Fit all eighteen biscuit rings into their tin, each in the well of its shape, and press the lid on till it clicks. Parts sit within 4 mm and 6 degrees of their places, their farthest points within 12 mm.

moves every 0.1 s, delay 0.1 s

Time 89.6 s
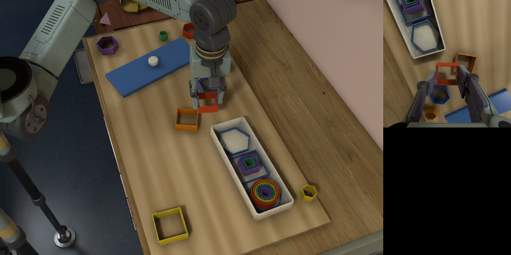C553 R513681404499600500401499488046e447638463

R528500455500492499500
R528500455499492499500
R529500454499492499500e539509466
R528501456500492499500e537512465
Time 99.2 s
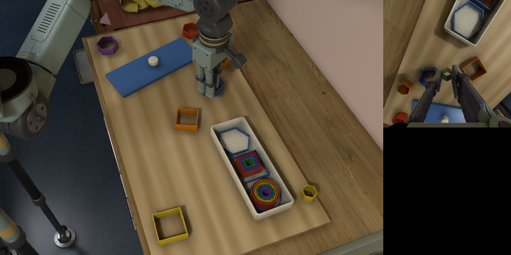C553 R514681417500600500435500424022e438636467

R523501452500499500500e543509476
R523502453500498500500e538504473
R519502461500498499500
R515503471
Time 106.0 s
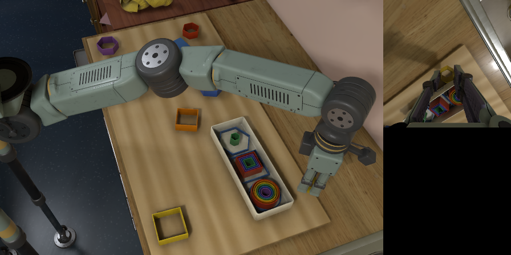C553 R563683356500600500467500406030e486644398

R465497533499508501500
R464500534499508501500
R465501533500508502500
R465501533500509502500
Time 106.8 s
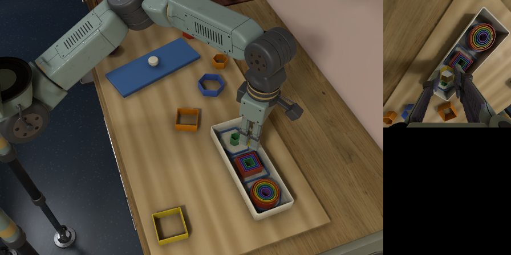C553 R534681384501600500445501417030e467637443

R487506512500506501500
R494505505500503501500
R498504502
R500504501
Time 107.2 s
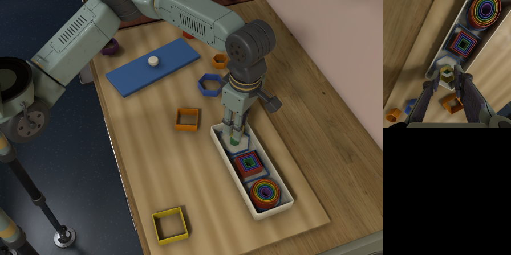C553 R527683390500600500438500422030e462638450

R500503500
R500502500
R500501500
R500501500
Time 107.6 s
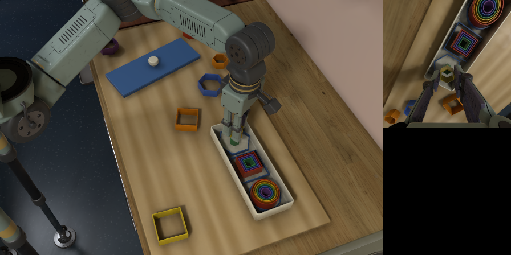C553 R527684390500600500438500422030e462638450

hold
hold
R500501500
R500503500
R500507500
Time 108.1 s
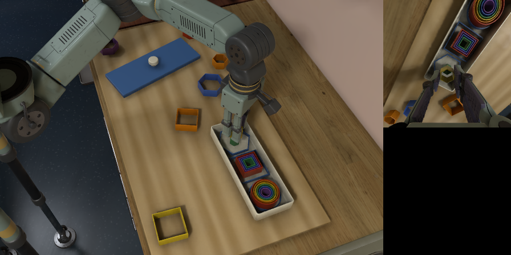C553 R527685390500600500438500422030e462639451

R500510500
R500512500
R500513500
R500511500
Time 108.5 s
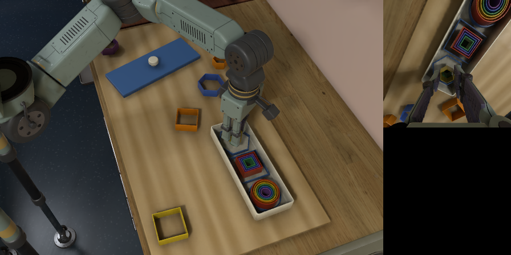C553 R527689390500600500438500422030e462640451

R500507500500501500510
R500503500500501500503
R500501500500500500500
hold
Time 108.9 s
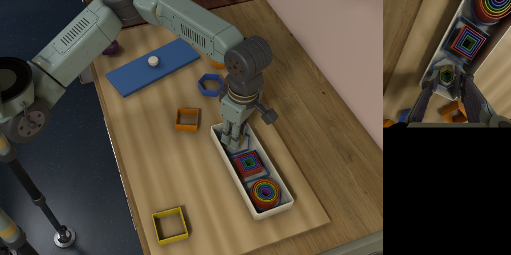C553 R527692390500600500437500422033e462642452

hold
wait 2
R500490500
R500482501500499500500
R499483508500495500500
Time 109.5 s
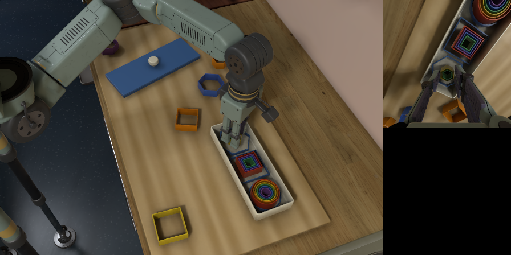C553 R527689390500600500437500422033e462641452

R498488518500491500521
R497492533500489500500
R496495545500489500500
R496498549500488500500
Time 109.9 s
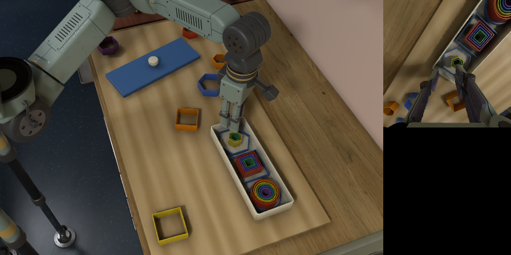C553 R526684400500600500448500414041e458638455

R496499549500488500500
R496500550500488500500
R495500550500488500500
R495500550500488500500
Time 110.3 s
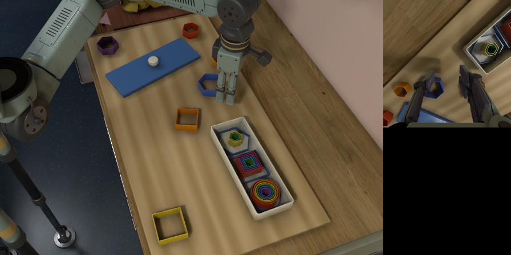C553 R524684422500600500465500406054e447639463

R496500549501488500500
R496501550501488501500
R496501548500488501500
R496501543500488500500
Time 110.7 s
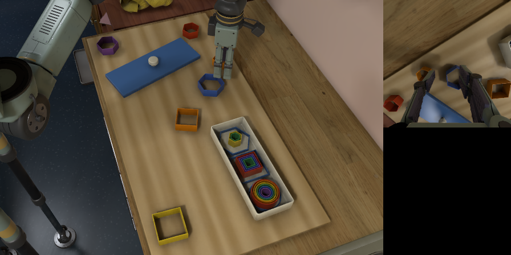C553 R522684444500600500482499402054e438640469

R497502535501489500500
R498505522501492500500
R499506512501495500500
R500505505501497500500
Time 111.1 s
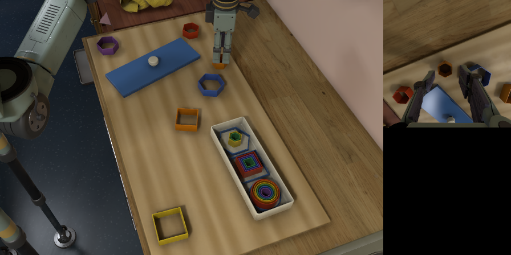C553 R521686457500600500497500400054e434641471

R500504501
hold
R500501500
hold
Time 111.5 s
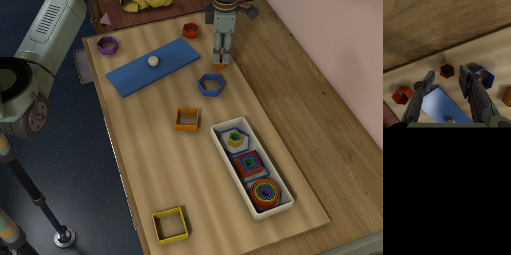C553 R521687458500600500499500400054e433642472

hold
R500505500500501500500
R500510500
R500512500
R500512500500500500494
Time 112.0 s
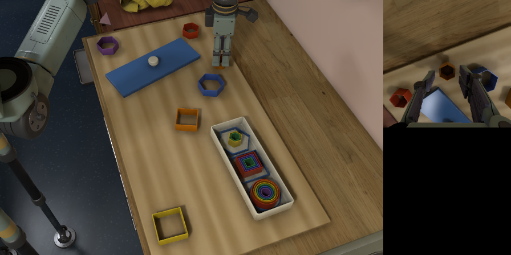C553 R521690458500600500498500400054e433643472

R500509500
R500505500
hold
hold
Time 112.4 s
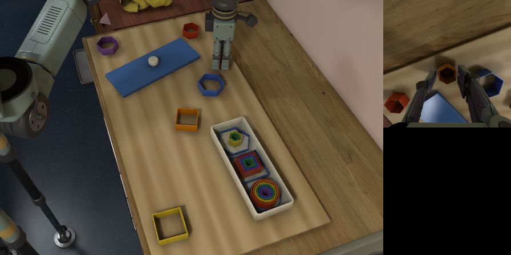C553 R521693458500600500498500400048e433644473

R500500500500500500486
hold
hold
hold
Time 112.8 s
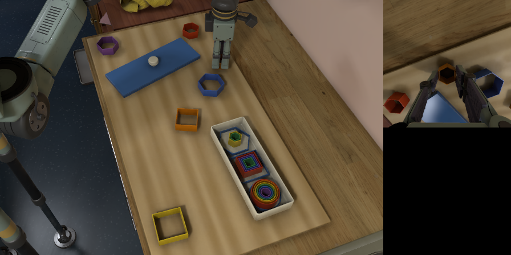C553 R521693458500600500498500400038e433644473

hold
hold
R500489500
R500478499
R500473492500498500500
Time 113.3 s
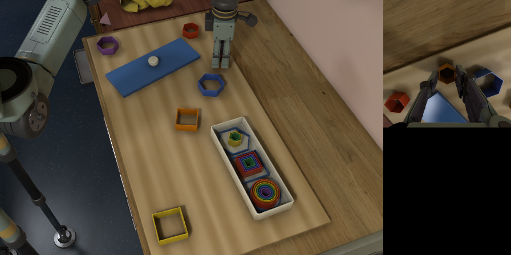C553 R521691458500600500498500400038e433644473

R502474483500495500500
R503483468500494500500
R504491455500493500500
R505497449500493500500
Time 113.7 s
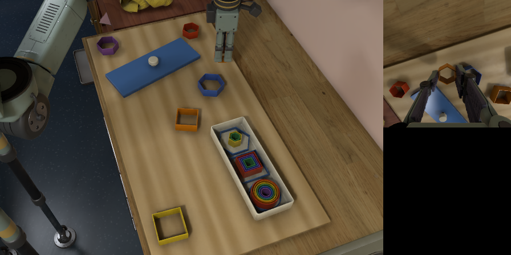C553 R522681450500600500504500400038e435638469

R504500448499493500500e519505493
R504501449499492500500e522508492
R505501450499492500500e522500487
R505500448500493500500
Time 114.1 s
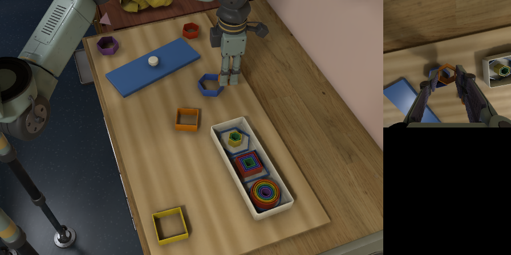C553 R523681428500600500515500401038e443638465

R504500448500493500500e525500483
R504501448500493500500e528507483
R505502450499493500500e526504480
R504503459499492500500e519498481
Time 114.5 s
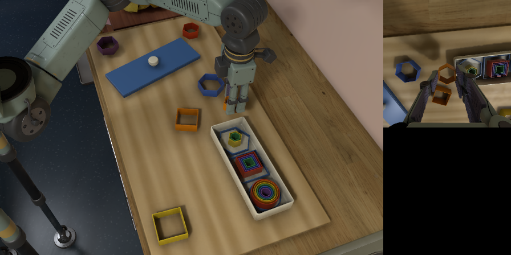C553 R525681405500600501526501403038e454637457

R503503470500493499500e513497486
R502504481500495499500
R501505491
R500505497499499500500
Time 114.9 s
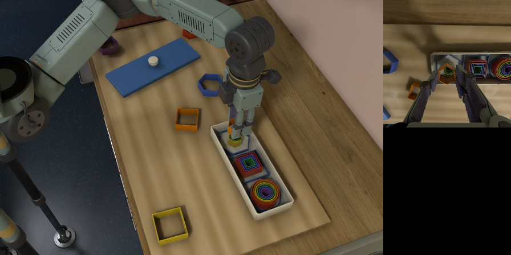C553 R527682391500600501535501406038e461636450

R500503500
R500502501
R500502500
R500502500
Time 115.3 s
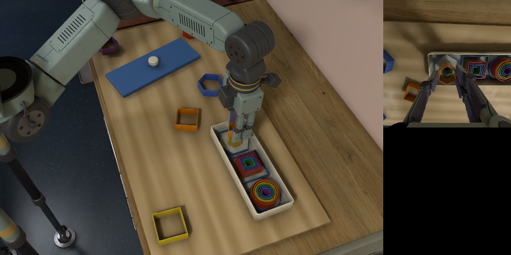C553 R527684390500600500536500407038e461637450

hold
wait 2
R499501500
R499503500
R500506500
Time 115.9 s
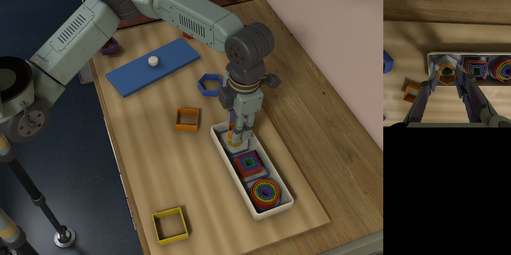C553 R527684390500600500536500407038e461637451

R500510500
R500513500
R500514500
R500511500
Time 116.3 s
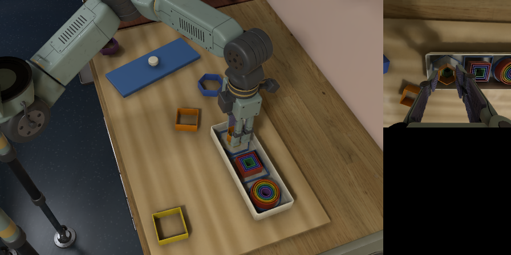C553 R527688390500600500536500407038e461639451

R500507500500500500510
R500503500500500500504
hold
hold
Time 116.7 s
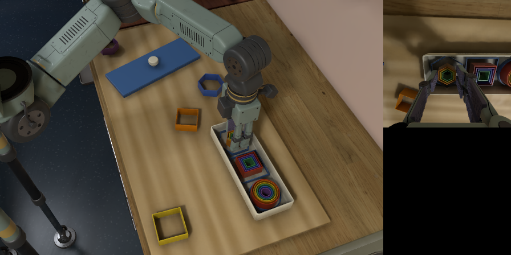C553 R527692390500600500536500407042e462641452

hold
hold
R500491500
R500483502
R498483509
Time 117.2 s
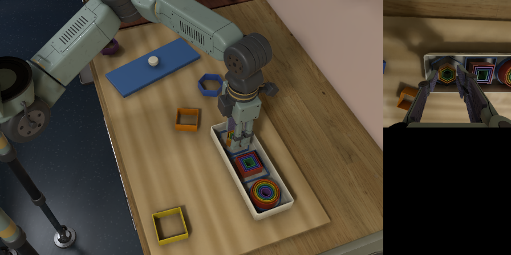C553 R527689390500600500536500407042e462640452

R495488518500500500521
R491493532
R488495544
R487497550
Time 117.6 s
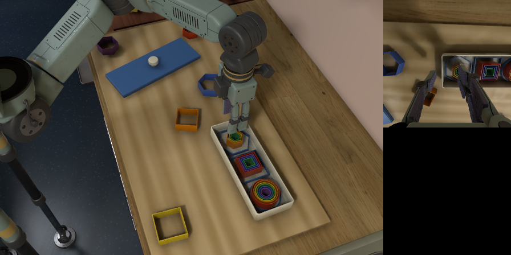C553 R524685400500600500536500407052e456638456

R488499550
R488501550
R487501550
R487500550
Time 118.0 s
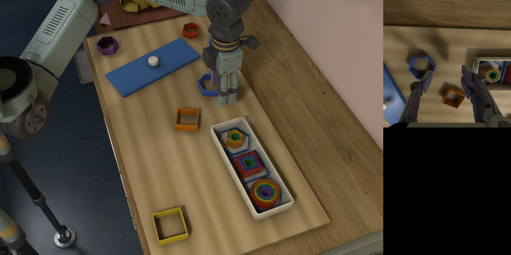C553 R518684425500600499536499407063e439640468

R488500549
R487500550
R487500550
R487500549e479508510
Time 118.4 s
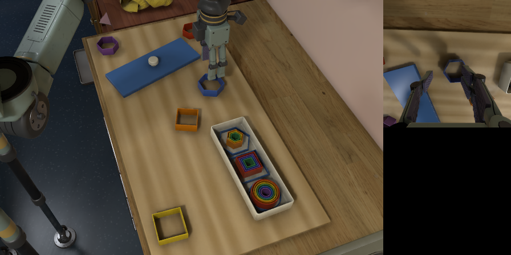C553 R513684444500600499536499407063e430642473

R488500550e480509509
R488500550
R487500549
R487500549
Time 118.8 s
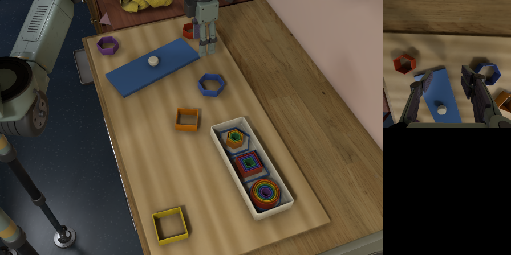C553 R507684466500600499536499407063e421646477

R488501548
R489502543
R491503535
R494504523
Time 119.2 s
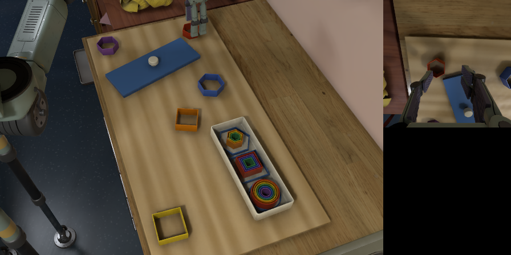C553 R502685486500600499536499407063e416648479

R497505512
R499505505
R500505501
hold
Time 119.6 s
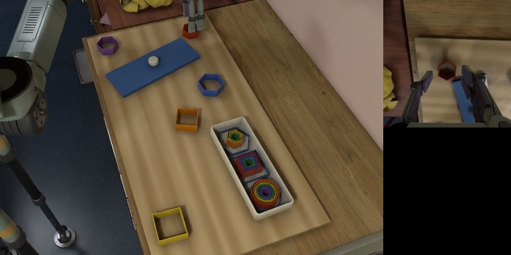C553 R501687491500600500536500407063e414649480

hold
hold
R499504500
R499509500500501500500
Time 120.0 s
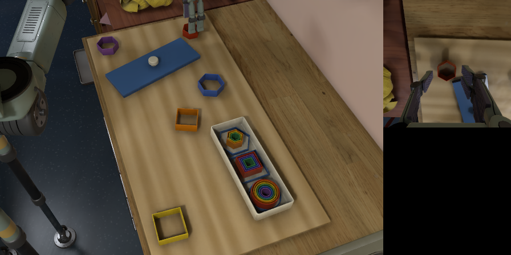C553 R501687491500600500536500407063e414649480

R499512501
R500512500500500500494
R500509500
R500505500
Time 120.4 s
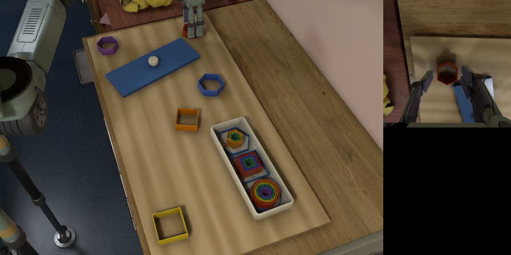C553 R500693491500600500535500406057e413652481

hold
hold
R500500500500500500486
hold
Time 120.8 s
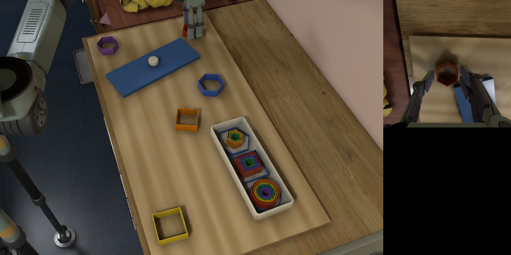C553 R500693491500600500535500407054e413652481

hold
hold
hold
R500500500500500500496
